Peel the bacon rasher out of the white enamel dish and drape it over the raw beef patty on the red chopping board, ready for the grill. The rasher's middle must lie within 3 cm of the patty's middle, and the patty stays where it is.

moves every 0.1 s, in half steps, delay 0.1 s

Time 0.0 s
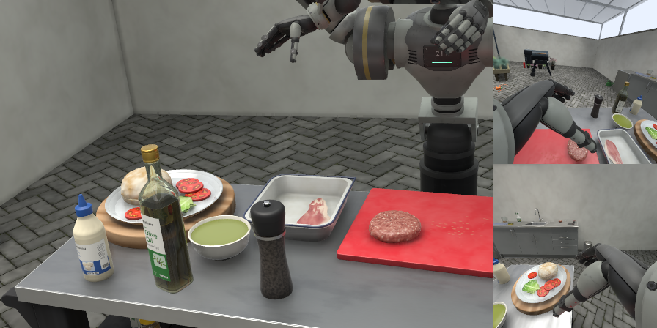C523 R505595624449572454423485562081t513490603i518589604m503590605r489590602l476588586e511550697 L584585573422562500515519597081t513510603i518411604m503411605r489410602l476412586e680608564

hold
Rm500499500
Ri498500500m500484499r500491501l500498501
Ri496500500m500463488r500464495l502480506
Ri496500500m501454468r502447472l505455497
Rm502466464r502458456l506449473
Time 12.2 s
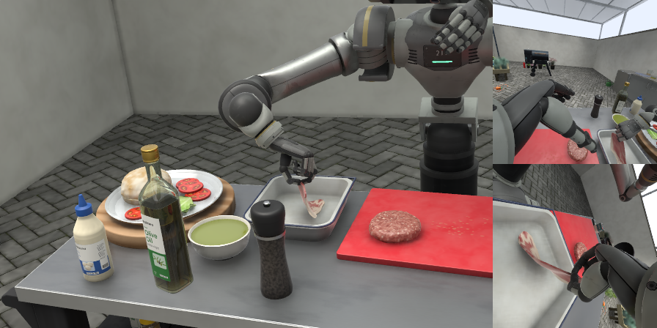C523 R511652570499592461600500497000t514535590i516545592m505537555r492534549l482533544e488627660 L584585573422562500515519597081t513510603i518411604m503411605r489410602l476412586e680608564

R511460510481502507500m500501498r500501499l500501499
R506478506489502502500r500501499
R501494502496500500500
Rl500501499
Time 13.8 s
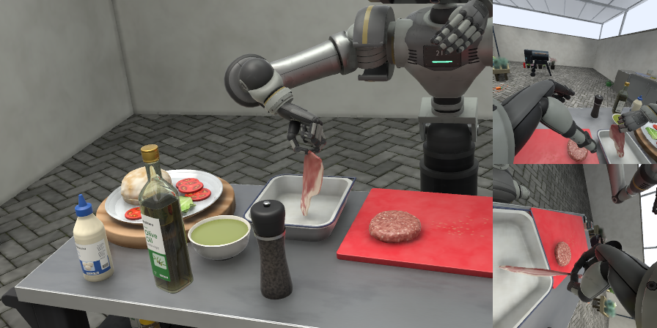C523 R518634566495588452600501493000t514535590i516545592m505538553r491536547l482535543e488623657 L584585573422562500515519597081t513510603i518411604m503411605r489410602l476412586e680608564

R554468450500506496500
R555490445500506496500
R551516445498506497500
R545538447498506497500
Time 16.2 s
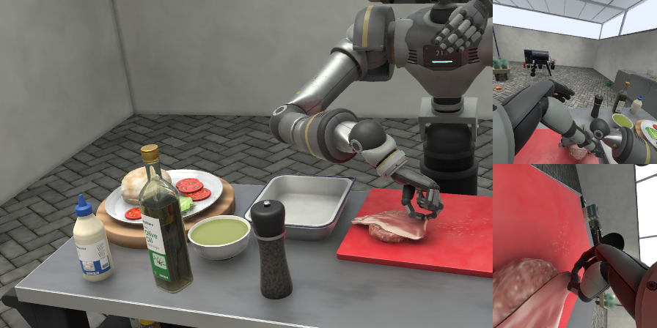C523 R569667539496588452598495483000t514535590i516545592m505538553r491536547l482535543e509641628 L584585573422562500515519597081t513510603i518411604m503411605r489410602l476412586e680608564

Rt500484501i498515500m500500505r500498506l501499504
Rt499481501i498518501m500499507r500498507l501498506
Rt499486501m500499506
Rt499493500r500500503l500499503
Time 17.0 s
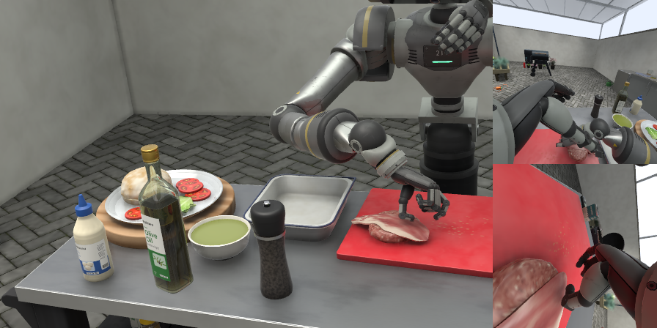C523 R569667539496588452598495483022t513515591i514563592m505536562r491534555l482532550e509641628 L584585573422562500515519597081t513510603i518411604m503411605r489410602l476412586e680608564

R500482500
R499466503e492478498
R500448512497500499500
R500432523496500500500
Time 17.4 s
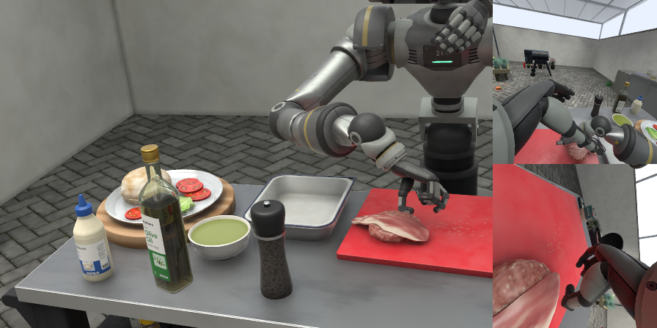C523 R569660541496587451598495483022t513515591i514563592m505536562r491534555l482532550e507637628 L584585573422562500515519597081t513510603i518411604m503411605r489410602l476412586e680608564

R500426538494500501500
R498428550496500500500
R499436559494500499500
R499442567494500499500
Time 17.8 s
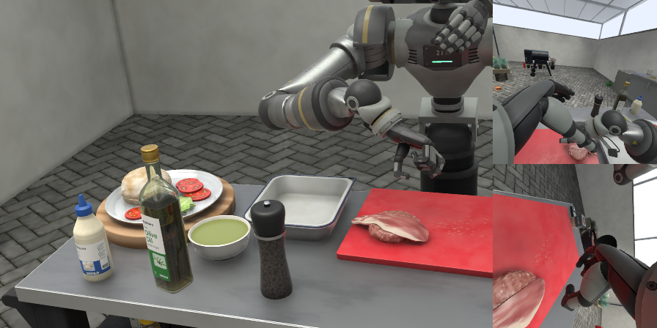C523 R568644551496585447598495483022t513515591i514563592m505536562r491534555l482532550e501631633 L584585573422562500515519597081t513510603i518411604m503411605r489410602l476412586e680608564

R498452565
R499464555497500499500
R500480538
R501492516
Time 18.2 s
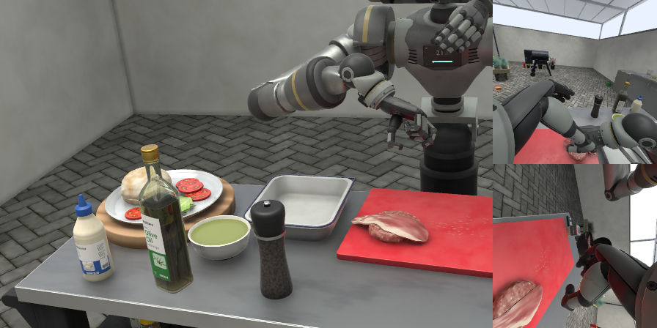C523 R568636563496583445598494483022t513515591i514563592m505536562r491534555l482532550e496628640 L584585573422562500515519597081t513510603i518411604m503411605r489410602l476412586e680608564

hold
hold
R500500500
hold
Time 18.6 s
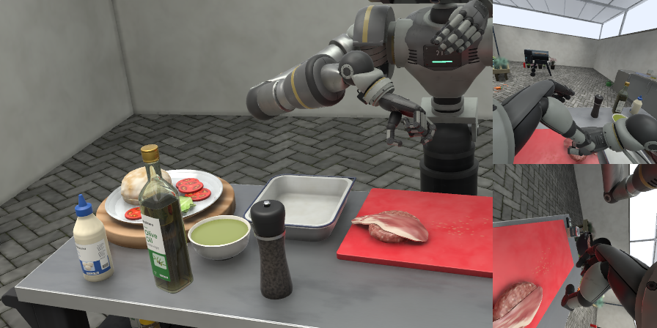C523 R568636563496584445598494483022t513515591i514563592m505536562r491534555l482532550e496628640 L584585573422562500515519597081t513510603i518411604m503411605r489410602l476412586e680608564

hold
hold
hold
hold
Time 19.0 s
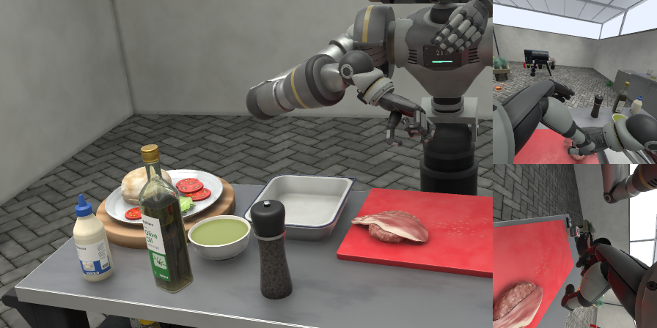C523 R568636563496584445598494483022t513515591i514563592m505536562r491534555l482532550e496628640 L584585573422562500515519597081t513510603i518411604m503411605r489410602l476412586e680608564

hold
hold
hold
hold
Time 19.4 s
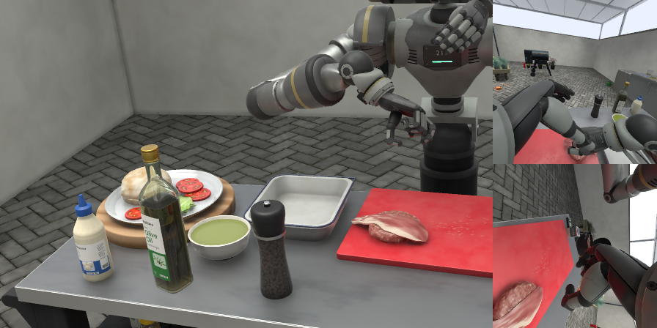C523 R568636563496584445598494483022t513515591i514563592m505536562r491534555l482532550e496628640 L584585573422562500515519597081t513510603i518411604m503411605r489410602l476412586e680608564

hold
hold
hold
hold
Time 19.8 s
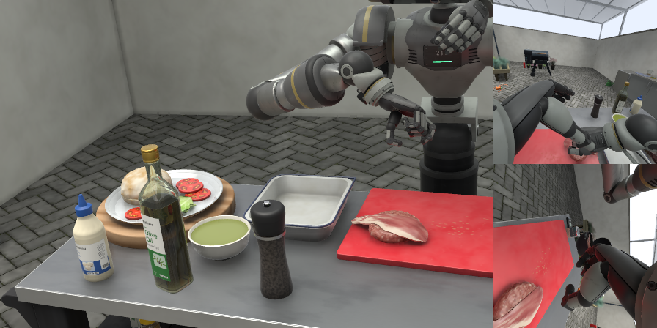C523 R568636563496584445598494483022t513515591i514563592m505536562r491534555l482532550e496628640 L584585573422562500515519597081t513510603i518411604m503411605r489410602l476412586e680608564

done
